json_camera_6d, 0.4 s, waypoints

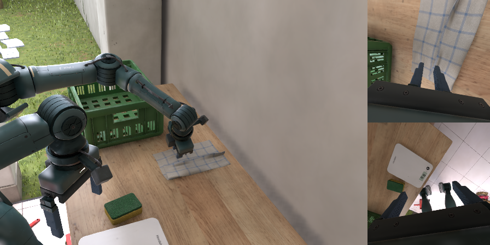R -206 167 651, -5 84 54, -39 48 -79, 110. L -20 97 1141, -10 53 84, 35 81 -47, 25. Camera 761, 5 -84 -54
{"right": {"position": [-0.206, 0.167, 0.651], "rotation": [0.921, 0.245, -0.303, -0.386, 0.482, -0.786], "gripper": 0.110}, "left": {"position": [-0.020, 0.097, 1.141], "rotation": [0.930, -0.249, 0.272, 0.353, 0.811, -0.466], "gripper": 0.025}}

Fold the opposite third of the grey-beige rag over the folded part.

{"right": {"position": [-0.206, 0.166, 0.651], "rotation": [0.921, 0.244, -0.303, -0.386, 0.483, -0.786], "gripper": 0.110}, "left": {"position": [-0.053, 0.057, 1.198], "rotation": [0.880, -0.223, 0.419, 0.473, 0.476, -0.741], "gripper": 0.025}}
